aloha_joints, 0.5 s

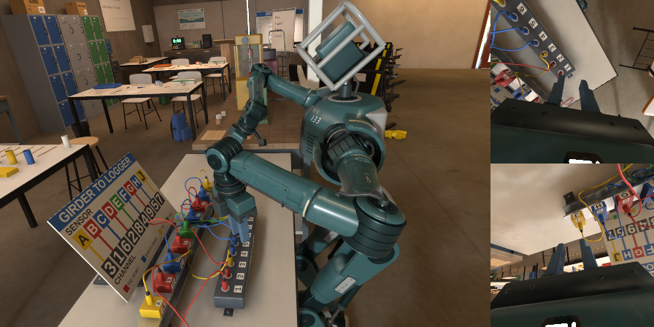R joints 116 21 -103 121 76 -87 112, 430 -54 230, 56 -12 -82, 21 98 0, 29. L joints 140 89 -123 116 -76 107 -110, 323 407 225, -7 -6 -100, -64 77 0, 29. Torso joints 369. Base. Camera 216 967 672, 13 -90 -42, -99 -12 -6
[2.442, 1.551, -2.148, 2.029, -1.332, 1.860, -1.926, 0.26, 2.025, 0.367, -1.798, 2.117, 1.328, -1.524, 1.954, 0.26, 0.369, 0.000, 0.000, 0.000]

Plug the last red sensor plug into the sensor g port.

[2.440, 1.552, -2.149, 2.030, -1.333, 1.859, -1.926, 0.26, 2.042, 0.888, -1.781, 2.281, 1.574, -1.569, 1.763, 0.26, 0.369, 0.000, 0.000, 0.000]
